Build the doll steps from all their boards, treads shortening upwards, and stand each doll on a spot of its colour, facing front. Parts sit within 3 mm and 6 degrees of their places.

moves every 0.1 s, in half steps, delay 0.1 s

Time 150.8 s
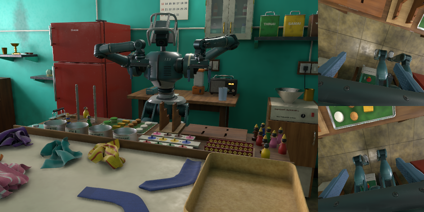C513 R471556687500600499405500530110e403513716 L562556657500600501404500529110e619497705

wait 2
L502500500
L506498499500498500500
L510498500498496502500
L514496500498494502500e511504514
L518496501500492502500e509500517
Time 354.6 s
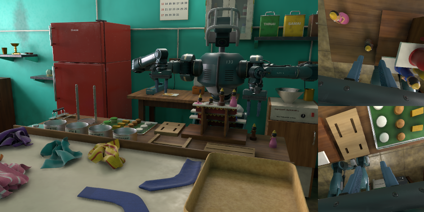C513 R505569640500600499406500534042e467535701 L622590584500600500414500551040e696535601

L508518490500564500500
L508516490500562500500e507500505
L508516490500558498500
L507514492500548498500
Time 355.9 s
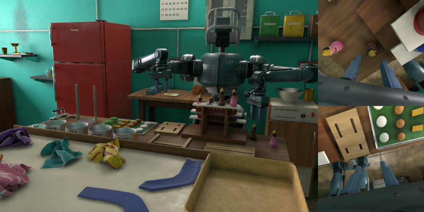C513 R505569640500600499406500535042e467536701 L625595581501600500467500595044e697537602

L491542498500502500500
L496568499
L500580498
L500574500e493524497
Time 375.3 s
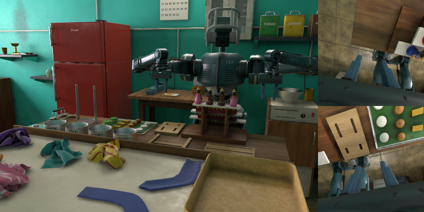C513 R505569640500600499406500535042e467535702 L642570591500600500406500533042e712528616

hold
hold
hold
hold
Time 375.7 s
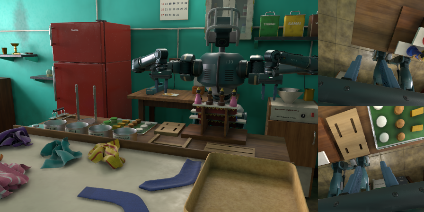C513 R505569640500600499406500535042e467535701 L642570591500600500406500533042e712528616

hold
hold
hold
hold
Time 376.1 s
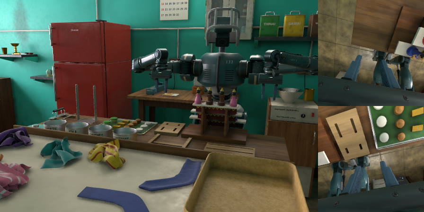C513 R505569640500600499406500535042e467535701 L642570591500600500406500533042e712528616

done
